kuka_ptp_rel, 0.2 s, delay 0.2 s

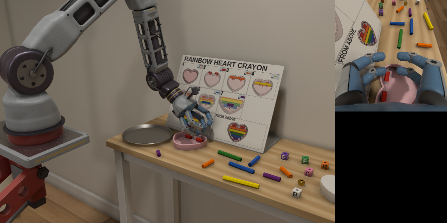R joints 16 47 121 81 -46 74, 725 -314 60, 5 -75 -66, -100 -7 1, 22, tips 18 -19 131, 18 19 131, -18 19 131, -18 -19 131. Torso joints 426. Base. Camera -235 -923 535, 73 59 -33, 62 -78 -3

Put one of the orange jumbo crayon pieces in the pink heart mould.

PTP_REL {A1 4.32, A2 -0.99, A3 4.56, A4 -15.97, A5 -1.36, A6 5.40}
GRIP(22.3)
